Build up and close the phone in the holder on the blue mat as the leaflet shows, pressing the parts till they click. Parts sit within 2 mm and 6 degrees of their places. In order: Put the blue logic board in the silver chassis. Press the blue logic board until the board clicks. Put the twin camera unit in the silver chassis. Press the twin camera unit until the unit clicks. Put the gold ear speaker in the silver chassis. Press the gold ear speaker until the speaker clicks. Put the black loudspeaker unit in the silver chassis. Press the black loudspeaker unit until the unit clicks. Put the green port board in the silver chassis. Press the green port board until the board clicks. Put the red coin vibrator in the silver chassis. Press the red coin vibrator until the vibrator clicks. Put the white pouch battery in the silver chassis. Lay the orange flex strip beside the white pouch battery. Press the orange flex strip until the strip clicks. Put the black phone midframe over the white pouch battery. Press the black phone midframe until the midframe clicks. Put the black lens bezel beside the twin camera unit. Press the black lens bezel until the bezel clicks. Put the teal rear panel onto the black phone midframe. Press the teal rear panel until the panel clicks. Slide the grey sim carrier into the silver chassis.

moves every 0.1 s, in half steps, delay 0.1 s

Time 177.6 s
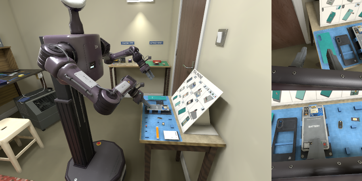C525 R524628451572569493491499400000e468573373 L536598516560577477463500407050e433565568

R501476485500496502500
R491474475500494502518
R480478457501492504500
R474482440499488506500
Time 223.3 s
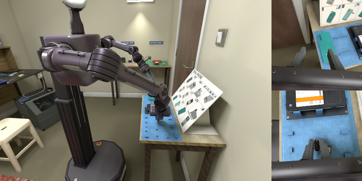C525 R535632421504586551600500493014e474529354 L535599517559577476463500407054e435527577

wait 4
R496500501
hold
hold
hold
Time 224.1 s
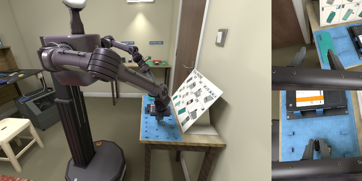C525 R535632421504586551600500493014e475529354 L535599517559577476463500407054e435527577

R496504499
R495510497
R497512496
R498508498500500498507
R498504500
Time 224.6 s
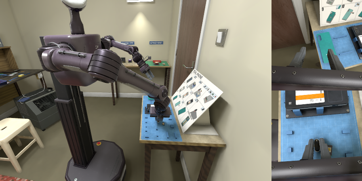C525 R534634420504586551600500493014e475530354 L535599517559577476463500407054e435527577

hold
hold
hold
hold
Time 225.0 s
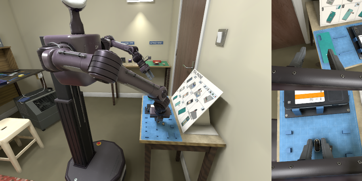C525 R534635421504586551600499493021e475531355 L535599517559577476463500407054e435527577

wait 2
R498490498 L499502484500506500469
R497480496502502500500 L498506466500512500500
R494470491502504500500 L498512447500520500500
R491466483500506500529 L499514429500526498500
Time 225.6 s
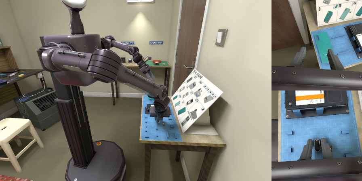C525 R534633420505586551600499492021e474530354 L535600513558577473459500409049e437527577

R484462470502514498500 L498518415500532500500
R478462457502524498500 L497522407500534500500
R471464446504532497500 L498522405500536500500
R468466441504534497500e437482437 L496522405500536500500
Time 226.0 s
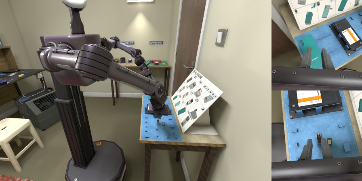C525 R531625414511585551598498481021e467525344 L536604496551577460439500421023e450529576

R468468437504534497500 L496522405500536498500
R470468437502534498500 L497522407500536498500
R467472435502534498500 L499522407500536500500e588516459
R465476435504534497500e415514451 L499522407500536500500e588514449
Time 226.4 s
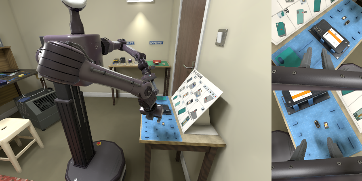C525 R525618401526584548590497456050e452522331 L535610475538576448419500441023e468534570

R465476433504536497500e412520456 L499522407500536500500e583518445
R465476431504534497500 L495526407500536500500
R467476433504534497500 L497524409500536498500
R467480435502534498500 L497526411500536500500
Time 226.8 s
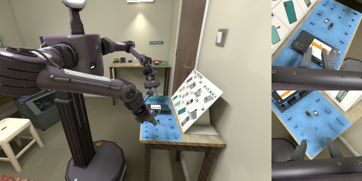C525 R518613386540582541575496434050e431524321 L535615454522577440406500466023e485538559

R467478435502534498500 L497526411500536500500
R467478433502534498500 L498524415500534500500
R465480433502536498500 L497522429500528500500
R465480433504536497500 L497520442500522498500
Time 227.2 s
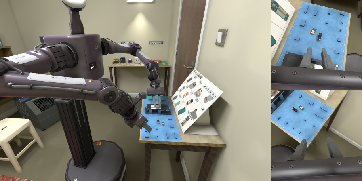C525 R511608371551580530554496416050e411528317 L535621434505577436400500493023e499542542

R465480435503534495500 L496516460500518498500
R465482435501534496500 L497512476500512500500
R465482435502534498500 L500506490500506500500
R465480435502534498500
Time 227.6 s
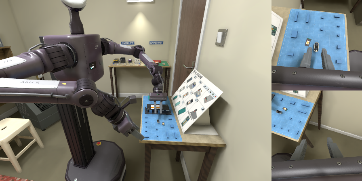C525 R503604356560578517530497405050e392533320 L535625424496577436400500507023e505545531

R465482435502534498500e443526523
R466484439502532498500
R472486448502528498500
R476488458502524498500
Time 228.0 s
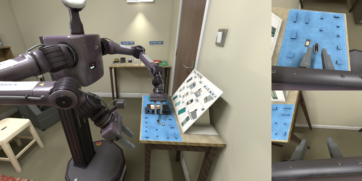C525 R496600341564577502505499400050e378538325 L535626423495577436400500508023e505545530

R482492469502516500500
R488494480500510500500
R494496491500506500500
hold
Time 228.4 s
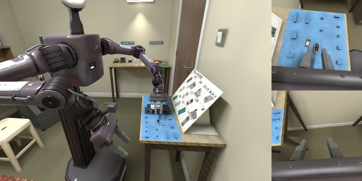C525 R492599334564576494491500400050e372539328 L535626423495577436400500508023e505545530

hold
hold
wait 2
R499496506 L499498504
hold
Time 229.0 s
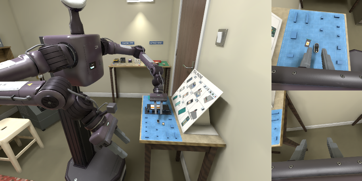C525 R492599333564576494490500401050e372540328 L535626423495577436400500508023e505545530

L499498504
hold
hold
L498514490
L496528478
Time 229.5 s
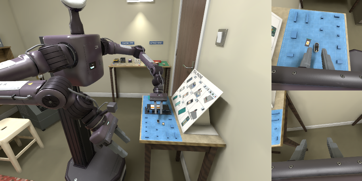C525 R492598334564576494490500400050e373539328 L535626424495577436400500508023e505545531

L495532474500498500500
L496528476
R498498502 L497522482
L496516491
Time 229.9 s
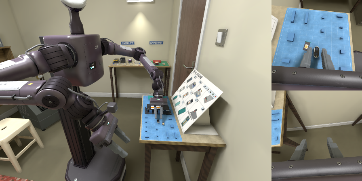C525 R492599334564577494490500400050e373539328 L534632418496577436400500507023e506549525

L497506496500500500500
hold
L500498502
L498498502500500500497
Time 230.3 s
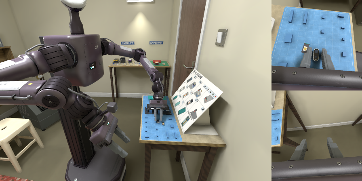C525 R492598334564576494490500400050e373539328 L534634416496577436400500507023e506550523

L498498502
hold
hold
L498498502500500500497
hold
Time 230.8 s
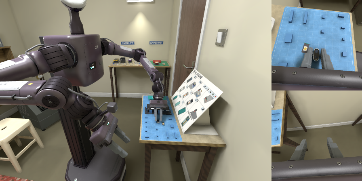C525 R492598334564576494490500400050e373539328 L534634416496577436400500507020e506550523

L498498502500500500497
hold
L498500500500500500497
hold
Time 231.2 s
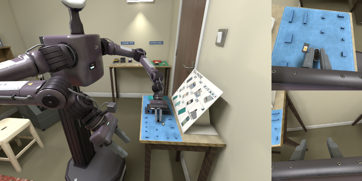C525 R492598334564576494490500400050e373539328 L534634416495577437400500507015e506550523

hold
hold
L501492506498498500500
L502484510498494500500
L505480513500486498500
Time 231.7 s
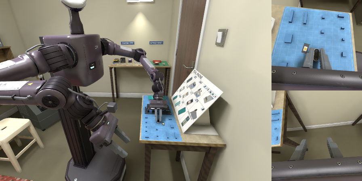C525 R492599334564576494490500400050e373539328 L534634417496577436400500506014e506550523

L507482517500478498500
L510482522500472500500
L513482526500468500500
L513486528500466500500
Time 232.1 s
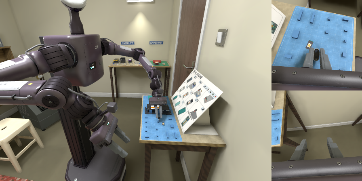C525 R492598334564576494490500400050e373539328 L536630420506577436400500491014e504549529

L514488530500466500500e488498525
Re504504499 L514488532500466500500e490494522
L514488532500464500500
L514490532500464500500
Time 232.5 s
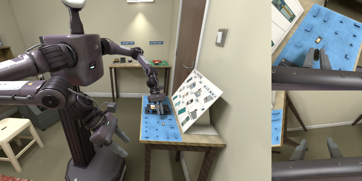C525 R492599334564577494490500400050e373540328 L540627426522577440406500465014e501548536

L514492532500466500500
L514492532500466500500
L514492532500466500500
L514492532500466500500
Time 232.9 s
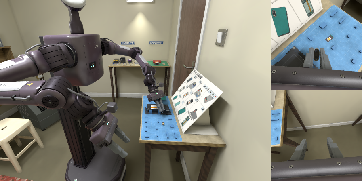C525 R492598334564576494490500400050e373540328 L543626432535577447417500444014e499549539

L515492534500466500500
L515492534500464500500
L514494532500464500500
L514496532500466500500
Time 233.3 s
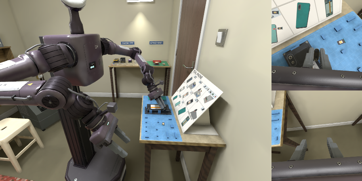C525 R492598334564576494490500400050e373540328 L547624440549577460438500422014e498549541

L515496534500466498500
L515496534500466498500
L515496534500466500500
L512498532500466500500
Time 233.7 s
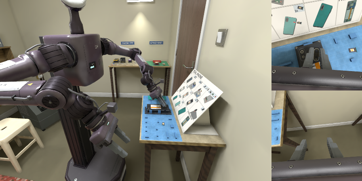C525 R492598334564576494490500400050e373540328 L550623447559577474460500408014e498551540

L512500530500468500500
L511500526500472500500e510506480
L508502523500478500500
L503504516500484500500
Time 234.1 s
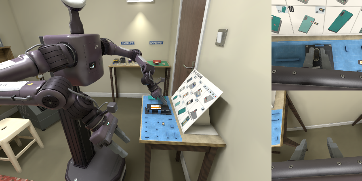C525 R492599334564577494490500400050e373540328 L553623453563577489483499401014e499553537

L502504510500488500500
L499502506
L499500504500498500500
L498500502
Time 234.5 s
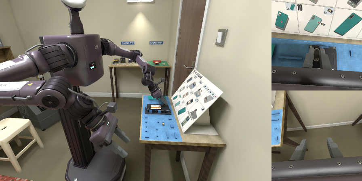C525 R492598334564576494490500400050e373540328 L554624455564577494492499400014e500554535

hold
hold
hold
L498506502
L498514502500500502500
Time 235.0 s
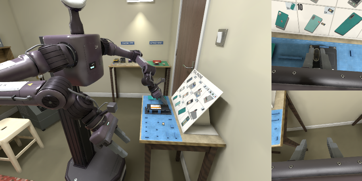C525 R492598334564576494490500400050e373540328 L554624455564577495493499400014e500555535

L498514502
L498508502500500500507
L498504502
hold
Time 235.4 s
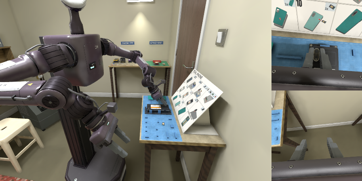C525 R492599334564576494490500400050e373540328 L554627455563577495493500400014e500555535

hold
hold
L498498502
hold
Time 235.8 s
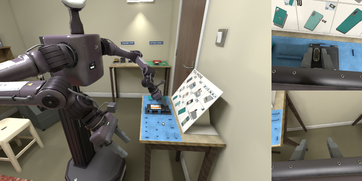C525 R492599334564576494490500400050e373540328 L554627455563577495493500400021e500555535

hold
L500490502
L500486502500500500479
L500488502
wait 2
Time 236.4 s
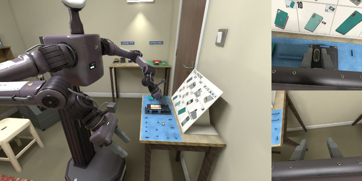C525 R492598334564576494490500400050e373540328 L554626455563577495493500400021e500555535

hold
hold
L498502502
L496510503
